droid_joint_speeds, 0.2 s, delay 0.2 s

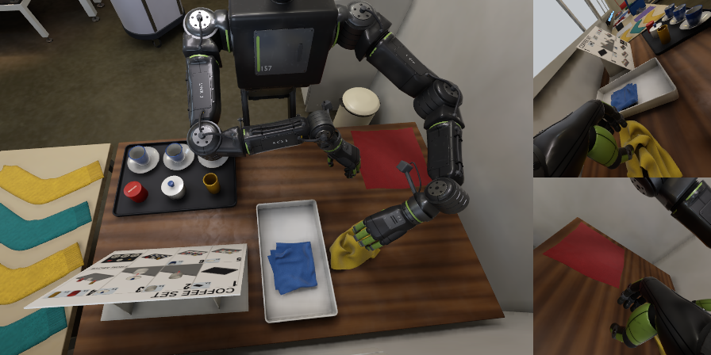R joints 72 4 -82 99 61 -64 19, 365 173 111, 0 -1 -100, 26 97 -1, 34, tips 15 22 124, 21 72 125, 4 71 125, -13 72 122, -28 74 109. L joints 75 40 -72 66 108 -68 -55, 585 194 122, 1 -5 -100, -29 96 -5, 32, tips 15 -23 124, 21 -70 125, 4 -70 125, -13 -71 122, -28 -73 109. Torso joints 389. Base. Camera 729 -107 802, -44 5 -90, 9 100 1

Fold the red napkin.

[0.01, -0.19, -0.09, -0.17, 0.10, 0.08, -0.16, 0.64, 0.000, 0.000, 0.000, 0.000, 0.000, 0.000, 0.000, 0.000, 0.000, 0.000, 0.000, 0.000, 0.000, 0.000, 0.000, -0.01, -0.17, -0.01, -0.23, 0.03, -0.26, -0.37, 0.65, 0.000, 0.000, 0.000, 0.000, 0.000, 0.000, 0.000, 0.000, 0.000, 0.000, 0.000, 0.000, 0.000, 0.000, 0.000, 0.003, 0.000, 0.000, 0.00]
